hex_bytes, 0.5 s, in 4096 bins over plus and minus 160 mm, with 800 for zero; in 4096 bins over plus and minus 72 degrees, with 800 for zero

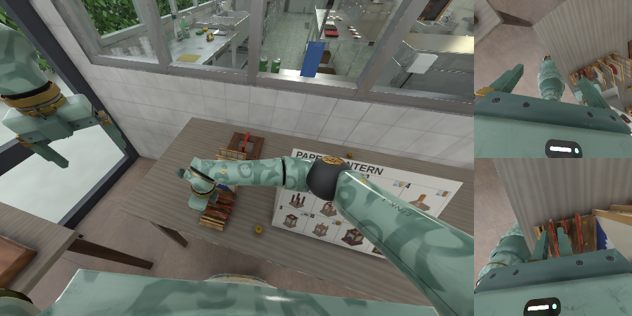R -117 537 236, -15 99 5, 29 0 96, 19. L -338 276 250, 0 100 0, 87 0 50, 110. Base. Camera 1412, 0 77 64, 100 0 0

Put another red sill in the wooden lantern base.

7AE7D8914800800800D43800800800800800800000800800800
